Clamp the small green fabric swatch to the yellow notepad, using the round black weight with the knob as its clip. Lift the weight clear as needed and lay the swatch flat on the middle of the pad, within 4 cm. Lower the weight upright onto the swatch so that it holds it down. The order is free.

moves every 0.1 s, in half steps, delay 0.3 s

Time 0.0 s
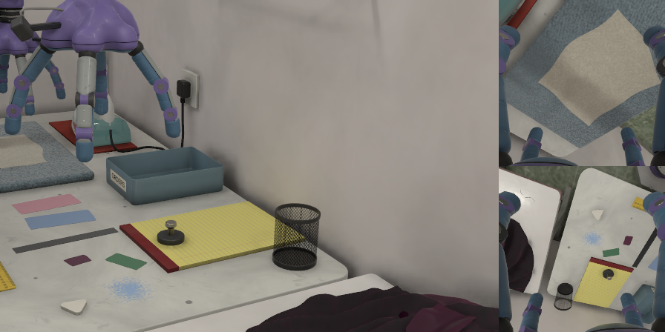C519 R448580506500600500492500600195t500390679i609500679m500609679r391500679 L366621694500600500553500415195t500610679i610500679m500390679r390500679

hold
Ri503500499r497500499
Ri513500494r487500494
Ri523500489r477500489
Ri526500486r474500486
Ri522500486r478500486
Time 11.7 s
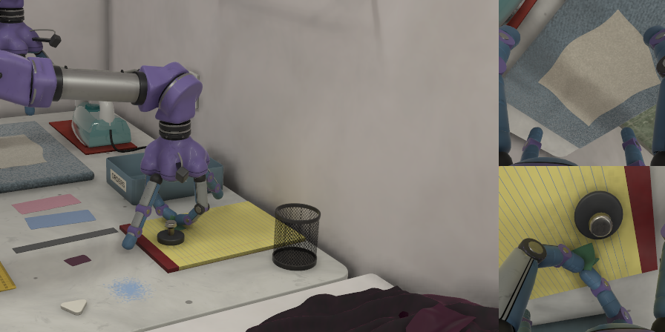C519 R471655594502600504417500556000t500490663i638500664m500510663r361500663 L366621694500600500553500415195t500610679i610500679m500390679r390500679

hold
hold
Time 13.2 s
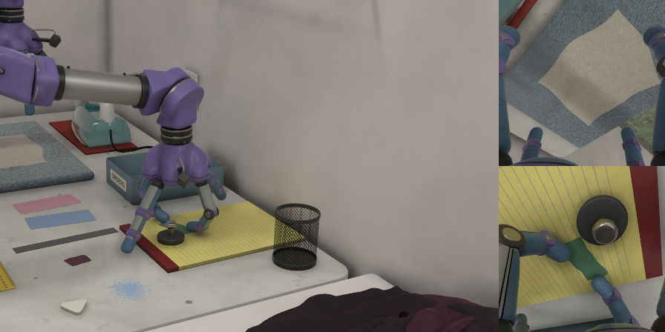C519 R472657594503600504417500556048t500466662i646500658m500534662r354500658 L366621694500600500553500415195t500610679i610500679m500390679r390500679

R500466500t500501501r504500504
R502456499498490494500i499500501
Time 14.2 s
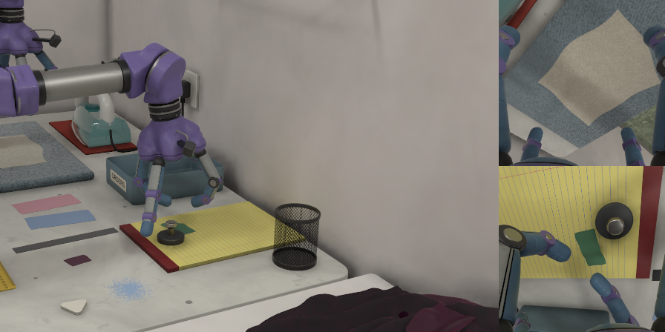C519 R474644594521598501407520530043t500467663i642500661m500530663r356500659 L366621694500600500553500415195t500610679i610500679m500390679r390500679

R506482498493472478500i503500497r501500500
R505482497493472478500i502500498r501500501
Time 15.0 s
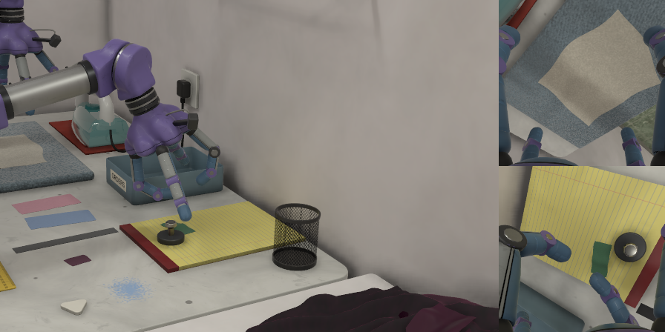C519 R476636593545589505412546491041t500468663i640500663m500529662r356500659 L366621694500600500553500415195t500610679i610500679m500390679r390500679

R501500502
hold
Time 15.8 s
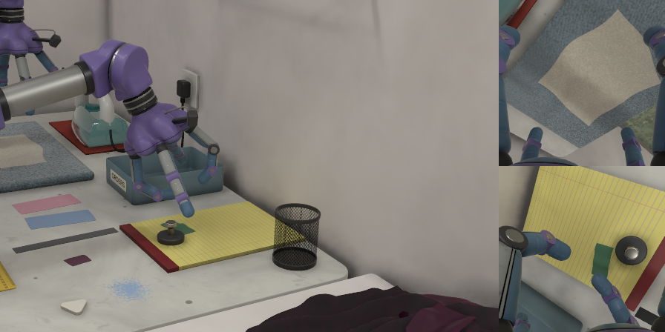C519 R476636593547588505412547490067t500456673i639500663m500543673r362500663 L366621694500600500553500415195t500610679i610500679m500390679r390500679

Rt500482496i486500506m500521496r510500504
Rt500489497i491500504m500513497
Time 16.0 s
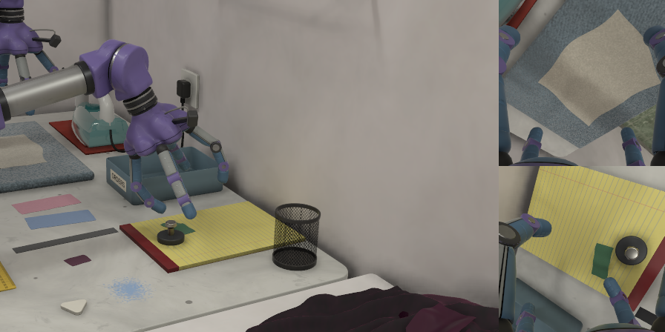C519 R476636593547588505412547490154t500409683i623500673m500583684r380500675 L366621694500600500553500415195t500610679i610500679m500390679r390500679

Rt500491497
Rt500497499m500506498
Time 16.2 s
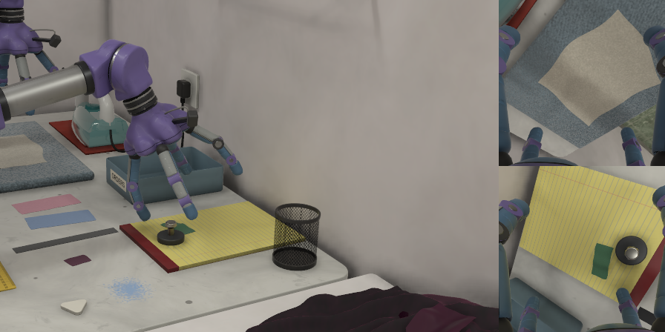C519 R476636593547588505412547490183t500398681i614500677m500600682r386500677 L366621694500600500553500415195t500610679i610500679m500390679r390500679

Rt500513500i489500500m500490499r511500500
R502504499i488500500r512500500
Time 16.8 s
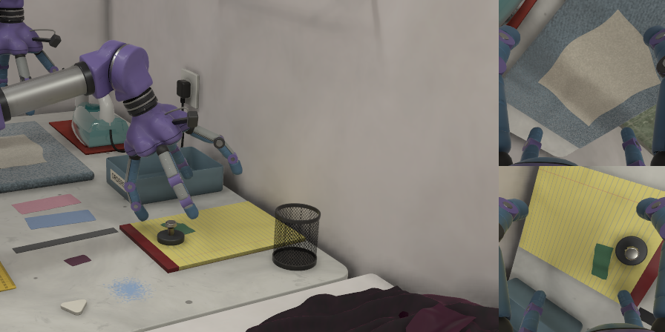C519 R477637593547588505412547490175t500403679i598500679m500598679r402500679 L366621694500600500553500415195t500610679i610500679m500390679r390500679

R502506499t500505500i489500500m500489500r511500500
R503506501t500507500i489500500m500489500r511500500
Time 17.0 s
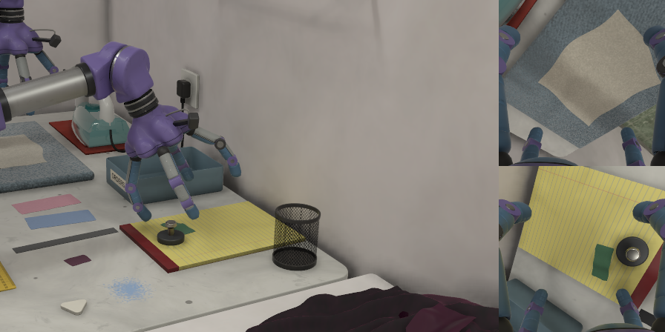C519 R477638593546588505412547490165t500407679i592500679m500591679r408500679 L366621694500600500553500415195t500610679i610500679m500390679r390500679

R503506501t500508500i489500500m500489500r512500500
R503506501t500509500i489500500m500489500r512500500
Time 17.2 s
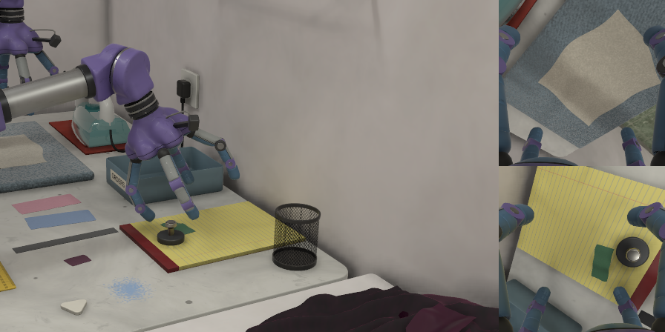C519 R477638593546588505412547490156t500409679i586500679m500585679r414500679 L366621694500600500553500415195t500610679i610500679m500390679r390500679

R502508499t500509500i488500500m500488500r512500500
R500508500t500509500i488500500m500488500r512500500
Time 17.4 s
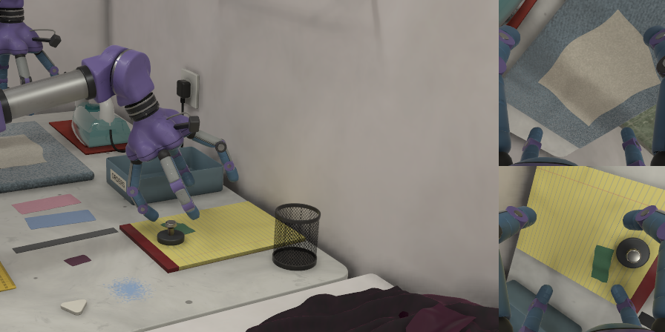C519 R477639593547588505412547490144t500414679i579500679m500578679r422500679 L366621694500600500553500415195t500610679i610500679m500390679r390500679

R501506502t500509500i488500500m500488500r512500500
R501506502t500509500i488500500m500488500r512500500
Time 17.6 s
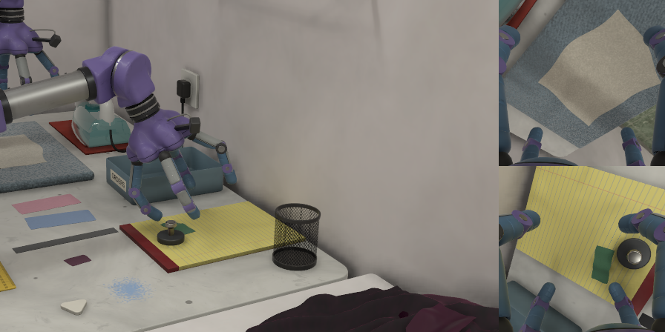C519 R478640593547588505412547490132t500420679i572500679m500572679r429500679 L366621694500600500553500415195t500610679i610500679m500390679r390500679

R503506501t500511500i488500500m500488500r512500500
R503506501t500512500i488500500m500487500r512500500
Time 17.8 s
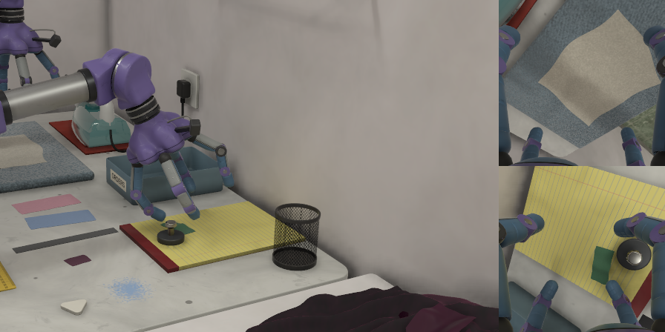C519 R478640593546588505412547490119t500426679i565500679m500565679r436500679 L366621694500600500553500415195t500610679i610500679m500390679r390500679

R503506501t500512500i487500500m500487500r513500500
R502508499t500512500i487500500m500487500r513500500
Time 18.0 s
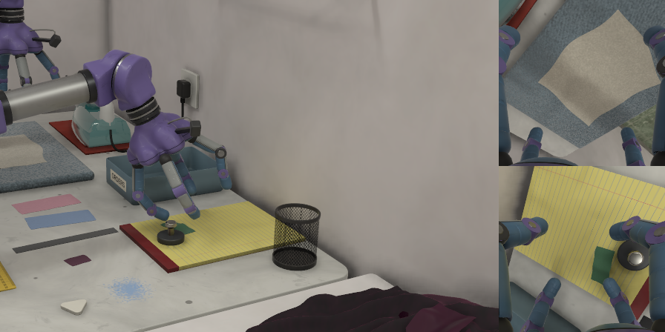C519 R478641593547588505412547490106t500432679i558500679m500558679r443500679 L366621694500600500553500415195t500610679i610500679m500390679r390500679

R502508499t500513500i494500500m500494500r506500500
R503506501t500513500i494500500m500495500r505500500
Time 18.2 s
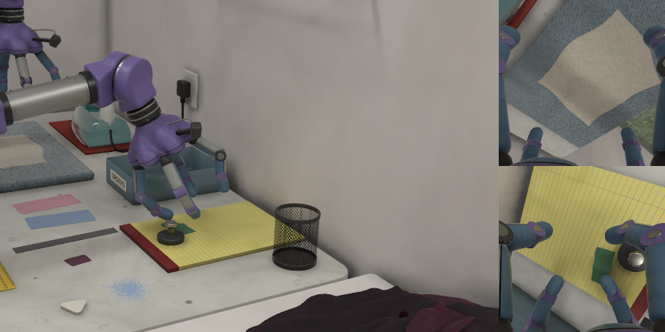C519 R478642593546588505412547490091t500440679i551500679m500550679r450500679 L366621694500600500553500415195t500610679i610500679m500390679r390500679

R503506501i498500500r501500500
R503506501t500505498i488500497m500489497r511500497
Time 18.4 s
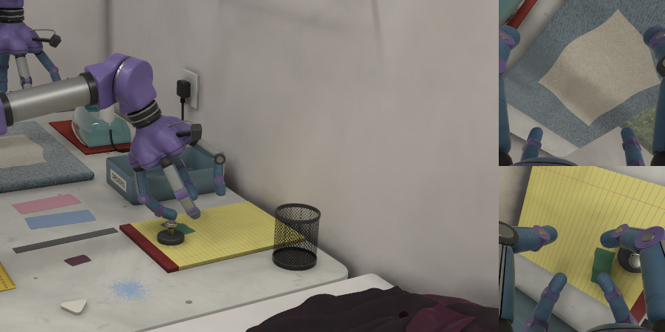C519 R478643593546588505412547490076t500447679i544500679m500543679r457500679 L366621694500600500553500415195t500610679i610500679m500390679r390500679

R501506502t500504500i498500500m500499500r502500500
R501506502t500507498i491500497m500492497r509500497
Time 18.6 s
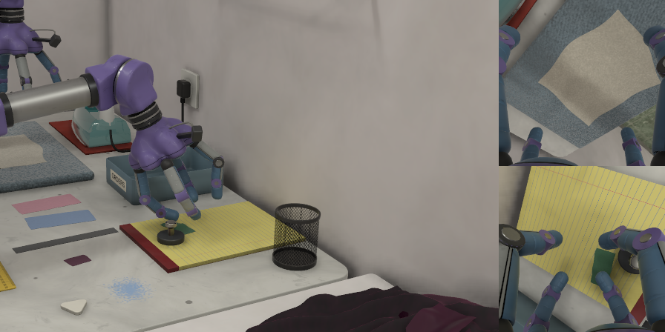C519 R479643593547588505412547490068t500455679i542500679m500542679r458500679 L366621694500600500553500415195t500610679i610500679m500390679r390500679

R500510500t500502501i504500501m500504501r496500501
R502514499
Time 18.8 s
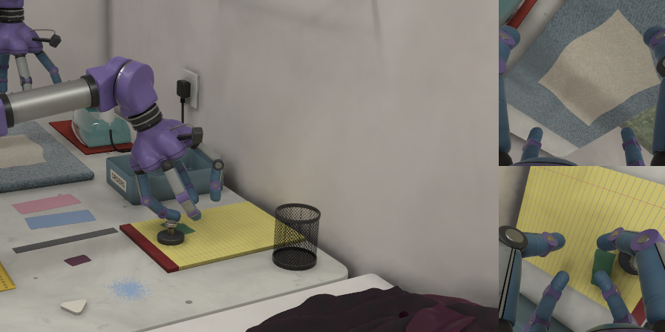C519 R479644593547588505412547490060t500457678i537500678m500537678r463500678 L366621694500600500553500415195t500610679i610500679m500390679r390500679

R500516500
R500514500
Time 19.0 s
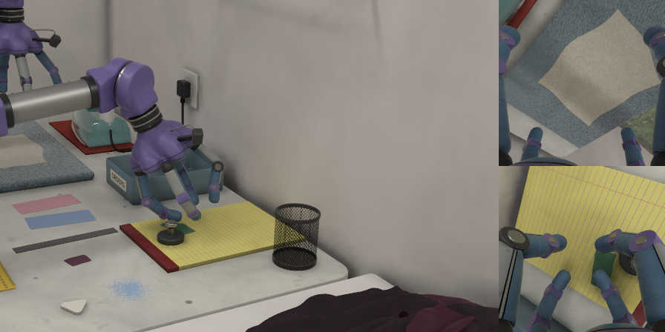C519 R479645593547588505412547490055t500461678i535500677m500536677r464500677 L366621694500600500553500415195t500610679i610500679m500390679r390500679

R507512500
R524506496
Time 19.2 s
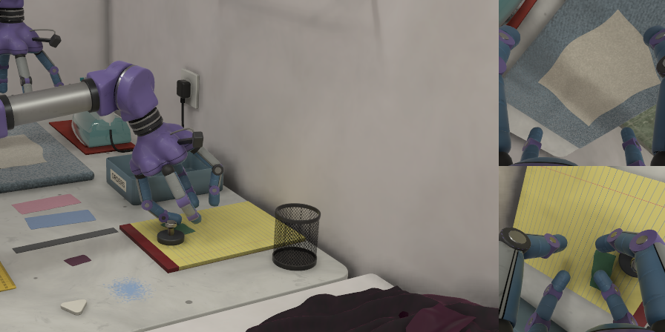C519 R479647593547588505412547490061t500459679i540500679m500540679r460500679 L366621694500600500553500415195t500610679i610500679m500390679r390500679

R537500495
R542502491
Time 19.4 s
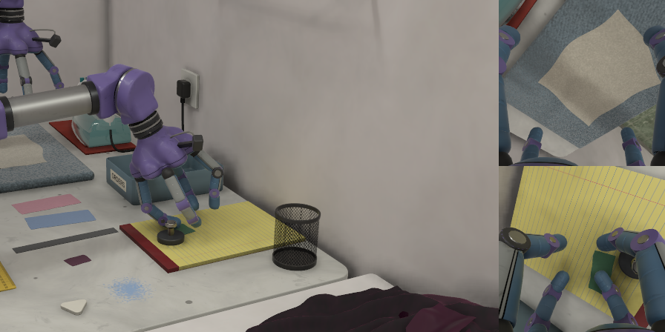C519 R479648593546588505412547490061t500459679i540500679m500540678r459500679 L366621694500600500553500415195t500610679i610500679m500390679r390500679

R543500493
R544500495m500502501
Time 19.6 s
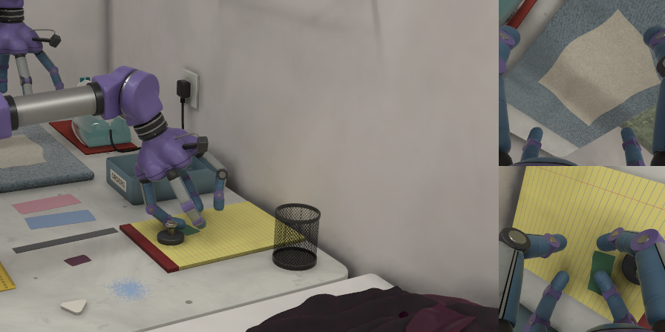C519 R483648593546588505412547490061t500459679i540500679m500540678r459500679 L366621694500600500553500415195t500610679i610500679m500390679r390500679

R544500495502500499500
R542500494
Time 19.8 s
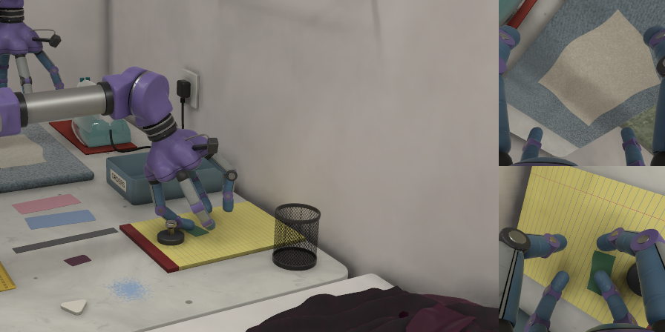C519 R487648592546589505412547490061t500459679i540500679m500539678r459500679 L366621694500600500553500415195t500610679i610500679m500390679r390500679

R530500495m500502501
R515500497m500503501
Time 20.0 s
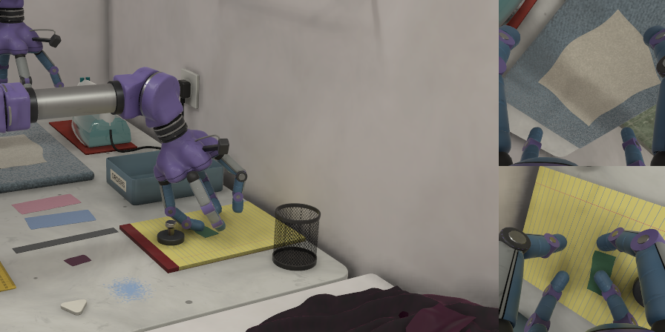C519 R493648591546589505412547490061t500459679i540500679m500540679r459500679 L366621694500600500553500415195t500610679i610500679m500390679r390500679

hold
hold
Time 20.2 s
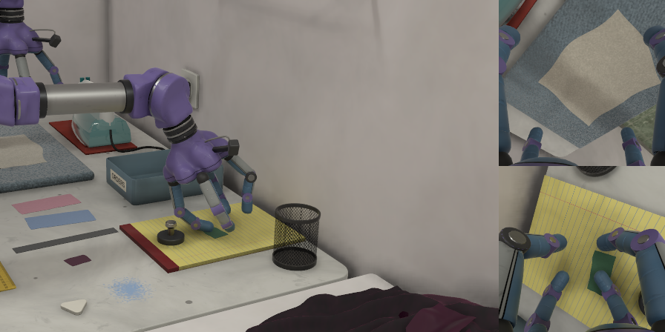C519 R496648591546589505412546490061t500459679i540500679m500540679r459500679 L366621694500600500553500415195t500610679i610500679m500390679r390500679

hold
R495484496503502501500
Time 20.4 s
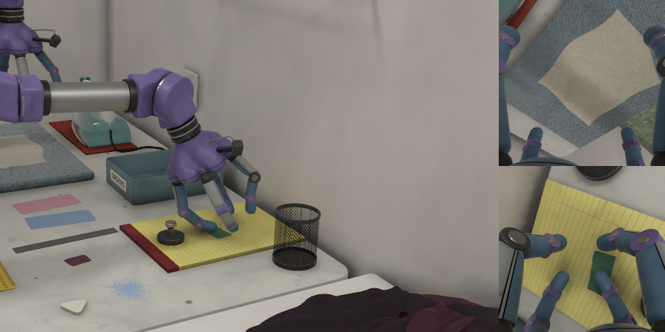C519 R497648591546588505412547490062t500459679i540500679m500540679r459500679 L366621694500600500553500415195t500610679i610500679m500390679r390500679

R484464491506506501500t500506500i494500500m500495501r505500500
R471448485510510501500t500512500i488500500m500487500r512500500
R456446481514514503500t500509500i492500500m500491499r508500500
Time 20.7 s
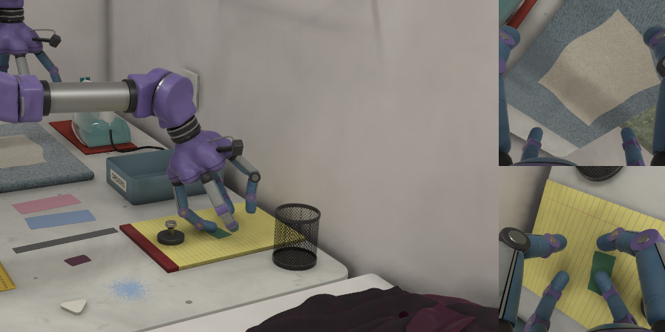C519 R496647591546589506412547491063t500459679i540500679m500542679r459500679 L367621694500600500553500415195t500610679i610500679m500390679r390500679

R445464474518520505500t500507497i490500496m500489495r510500496
R435488471521524506500t500503500i497500500m500496500r504500500
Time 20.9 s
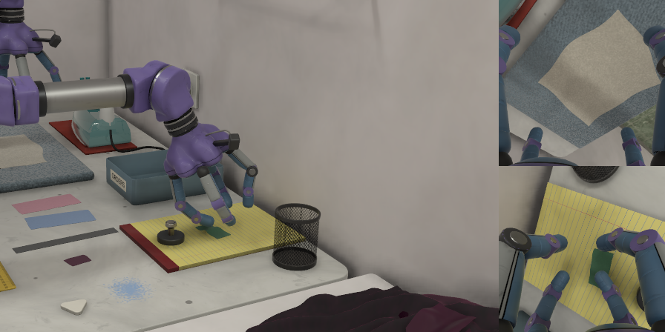C519 R493641589546588507412547496053t500464679i536500679m500537680r463500679 L366621694500600500553500415195t500610679i610500679m500390679r390500679

R430504467522524507500t500508497i490500496m500489496r510500496
R430506467523524506500t500514494i480500491m500480491r519500491
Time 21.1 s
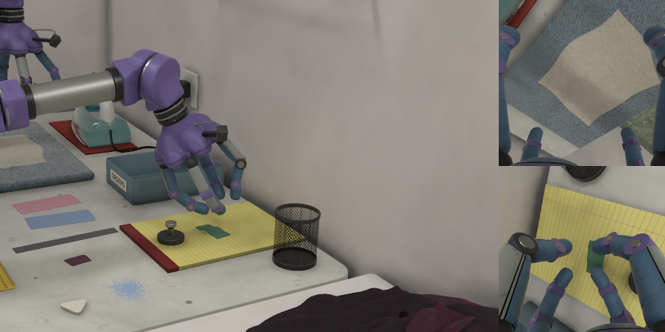C519 R488637587546588509411546505042t500469679i531500678m500531678r469500678 L366621694500600500553500415195t500610679i610500679m500390679r390500679

R433506468523524506500t500499501i502500501m500501501r498500501
R435508471522524507500i507500504m500508504r493500504
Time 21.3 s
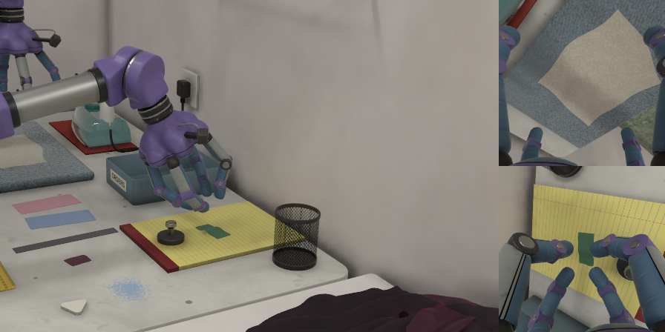C519 R480637583545588512411543516035t500472678i528500678m500527678r472500677 L366621694500600500553500415195t500610679i610500679m500390679r390500679

R447506475516518506500
R462504482512512504500
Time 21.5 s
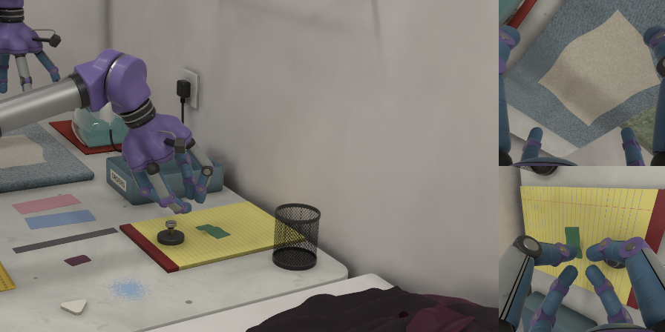C519 R473637580545588516413540527016t500480674i517500673m500516673r483500672 L366621694500600500553500415195t500610679i610500679m500390679r390500679

R480502492507506503500
R493502497
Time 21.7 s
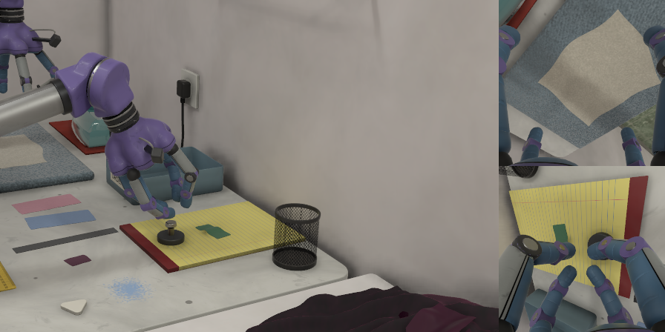C519 R467638577545587518414537536035t500472679i527500678m500527678r473500678 L366621694500600500553500415195t500610679i610500679m500390679r390500679

hold
hold
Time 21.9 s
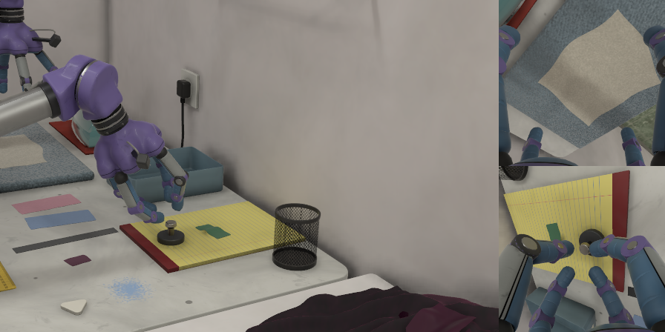C519 R465638576545587519415535539037t500471679i528500679m500528679r472500678 L366621694500600500553500415195t500610679i610500679m500390679r390500679

hold
R509512503
R519524507
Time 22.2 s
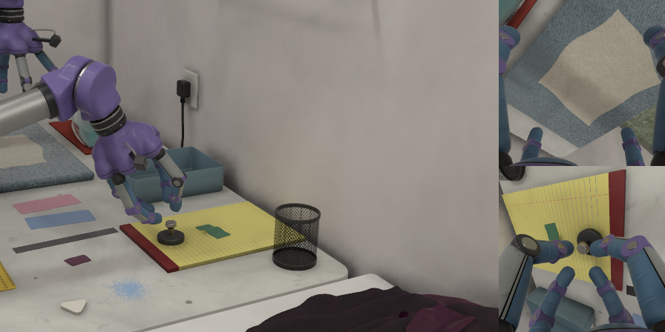C519 R465638576545587519415535539037t500471679i528500679m500528679r471500678 L366621694500600500553500415195t500610679i610500679m500390679r390500679

R520528508
R514526507
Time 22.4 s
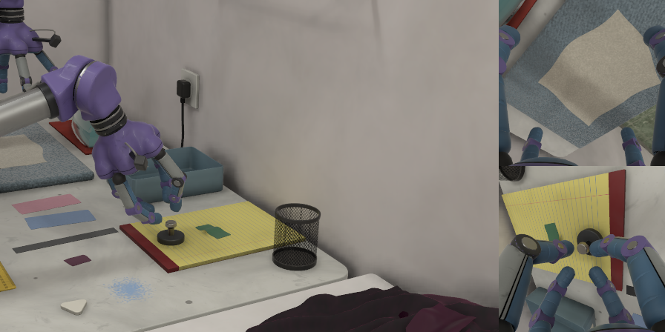C519 R465638576545587519415535539037t500471679i528500679m500529679r471500678 L366621694500600500553500415195t500610679i610500679m500390679r390500679

R511522505
R507518503
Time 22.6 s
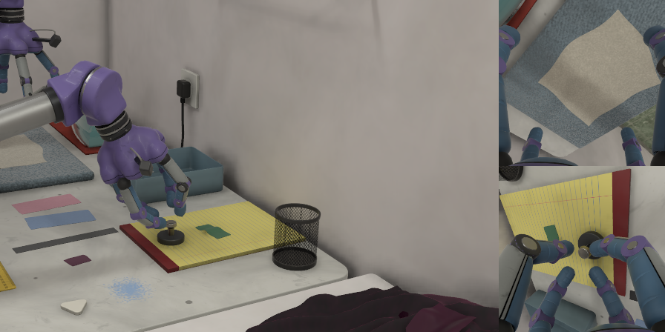C519 R468642577544588519415534539037t500471679i528500679m500529679r471500678 L367621694500600500553500415195t500610679i610500679m500390679r390500679

R503510501
Rt500505500i496500500m500496500r504500500
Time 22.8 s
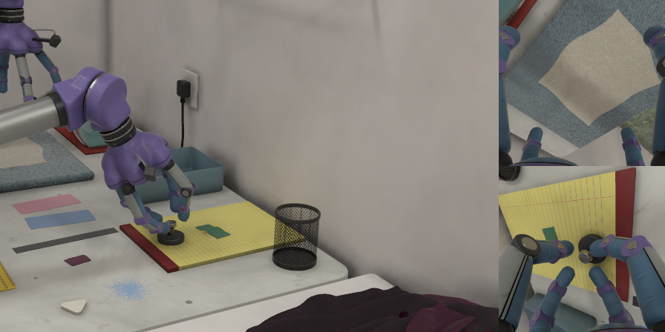C519 R469645578544588519415534539037t500471679i528500679m500529679r471500678 L366621694500600500553500415195t500610679i610500679m500390679r390500679

R500502500
R500504500t500505500i495500500m500495500r504500500
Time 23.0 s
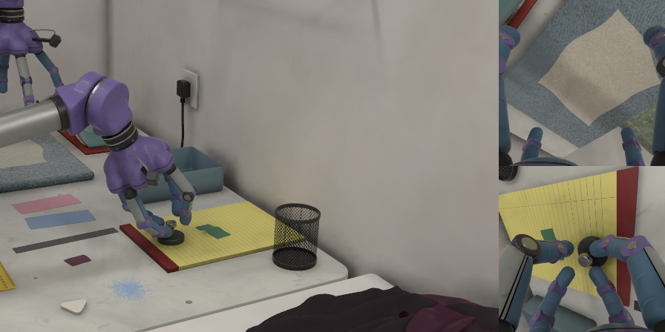C519 R469646578544588519415534539037t500471679i528500679m500529679r471500678 L367621694500600500553500415195t500610679i610500679m500390679r390500679

R500506500t500505500i495500500m500495500r504500500
R500506500t500505500i495500500m500495500r504500500
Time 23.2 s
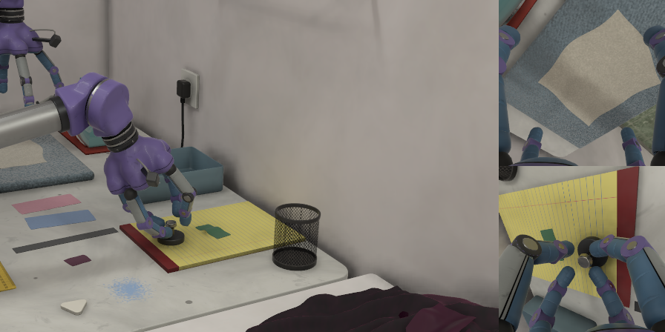C519 R469646578544587519415535539032t500475679i526500679m500526679r474500679 L366621694500600500553500415195t500610679i610500679m500390679r390500679

R500504500t500505500i495500500m500495500r504500500
Rt500506500i495500500m500495500r505500500
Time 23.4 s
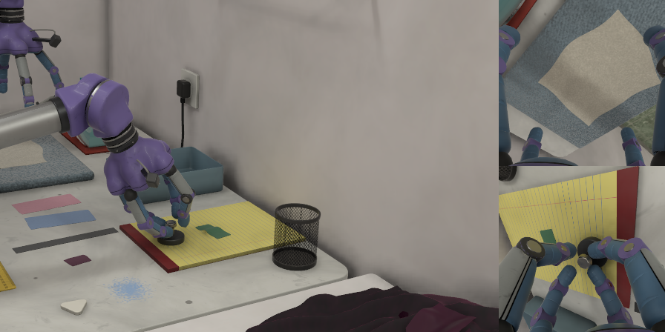C519 R469646578544587519415535539027t500477679i523500679m500524679r476500679 L366621694500600500553500415195t500610679i610500679m500390679r390500679

Rt500506500i495500500m500495500r505500500
R500498500t500506499i500500499m500499499r505500500
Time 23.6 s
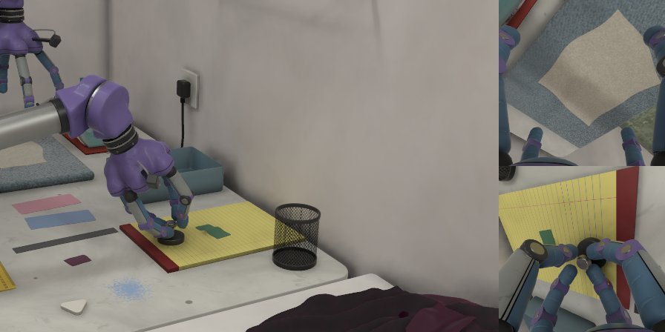C519 R469647578544587519415535539021t500481679i521500679m500521679r478500679 L366621694500600500553500415195t500610679i610500679m500390679r390500679

R500484500t500500499m500500499r505500500
R501470502r505500500
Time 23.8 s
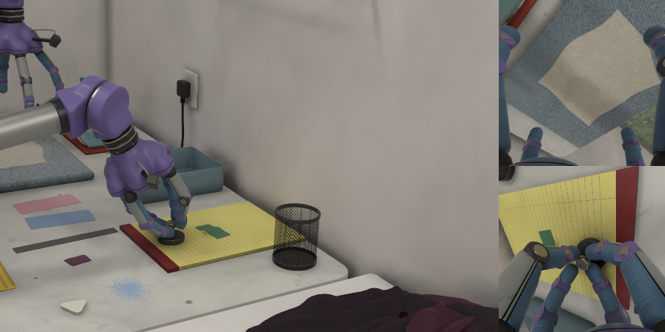C519 R469647578544587519415535539017t500483680i519500680m500520680r481500679 L366621694500600500553500415195t500610679i610500679m500390679r390500679

R512458507t500502499i497500499m500496498r502500499
R518458509t500512495i484500493m500483492r513500492
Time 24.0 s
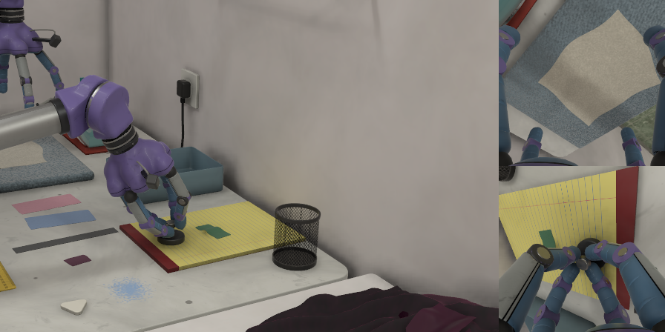C519 R469646578544588519415534539017t500485680i520500679m500521680r483500679 L367621694500600500553500415195t500610679i610500679m500390679r390500679

R516472509t500520489i471500483m500471483r525500482
R505488504t500524484i464499475m500464475r532500476
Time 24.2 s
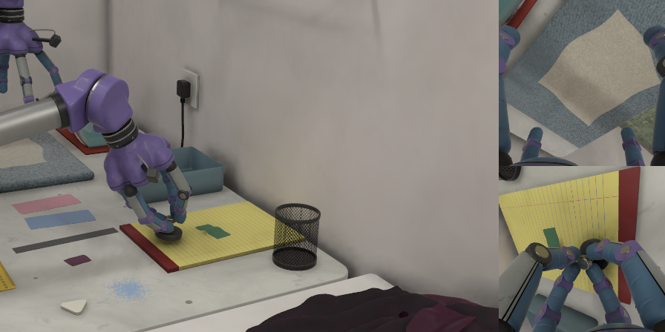C519 R470642579545587519415535539018t500484679i522500679m500521680r484500680 L366621694500600500553500415195t500610679i610500679m500390679r390500679

Ri465499476m500465476
Rr530501478
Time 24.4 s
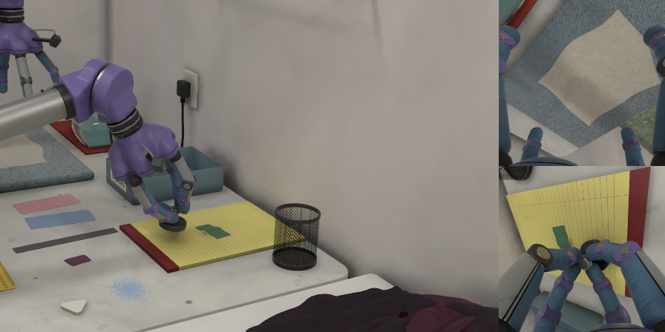C519 R472639579544587519415535539013t500487679i520501679m500520679r486500678 L366621694500600500553500415195t500610679i610500679m500390679r390500679

hold
R512500507
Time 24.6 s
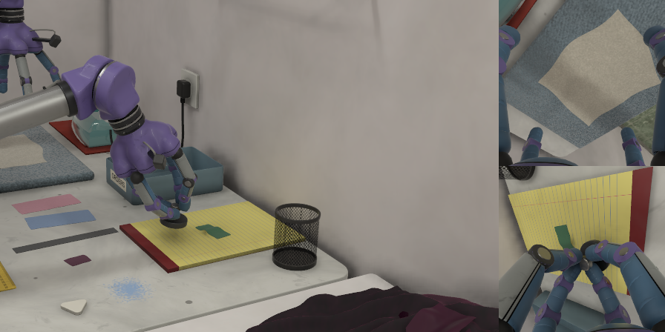C519 R472639580544588519415535539012t500488678i519501679m500519679r486500677 L367621694500600500553500415195t500610679i610500679m500390679r390500679

R532500520
R554500534
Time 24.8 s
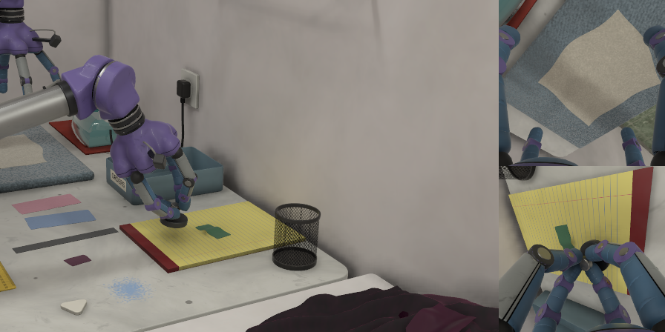C519 R472638580544587519415535539012t500488678i519501679m500520679r486500677 L367621694500600500553500415195t500610679i610500679m500390679r390500679

R566502542
R564508542
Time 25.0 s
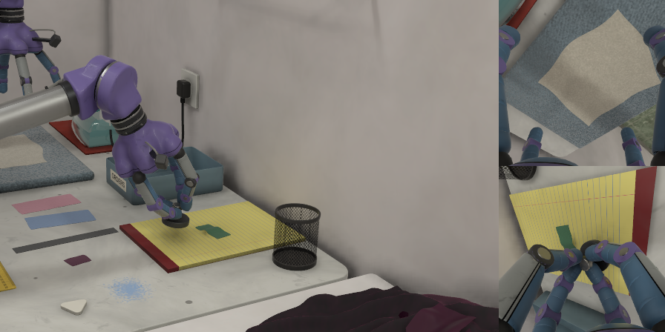C519 R475639581544587519415534539012t500488678i519501679m500520679r486500677 L367621694500600500553500415195t500610679i610500679m500390679r390500679

R549518530
R528526517r529501479
